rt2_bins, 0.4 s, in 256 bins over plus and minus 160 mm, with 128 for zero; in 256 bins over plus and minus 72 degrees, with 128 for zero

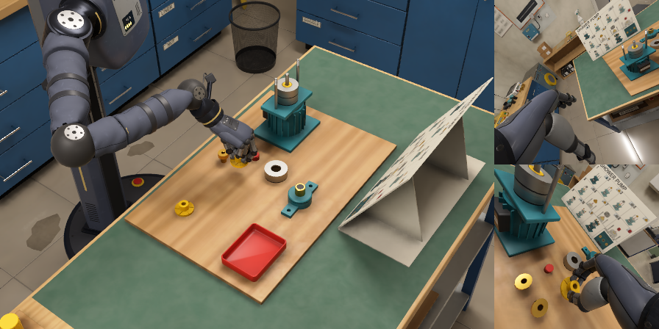R 490 -227 76, 0 0 -100, 100 9 0, 15, tips 16 31 124, 24 61 125, 6 60 125, -10 43 56, -22 41 51. L 392 328 331, 0 0 -100, -99 17 0, 96, tips 15 12 123, 21 -106 124, 4 -106 125, -13 -107 122, -28 -104 102. Base. Camera 908 -1399 1261, -23 68 -70, 96 29 -3

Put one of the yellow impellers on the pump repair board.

0 127 127 100 128 128 128 254 128 128 128 128 128 128 128 128 128 128 128 128 128 128 128 128 128 128 128 128 128 0 128 128 128 128 128 128 128 128 128 128 128 128 128 128 128 128 128 128
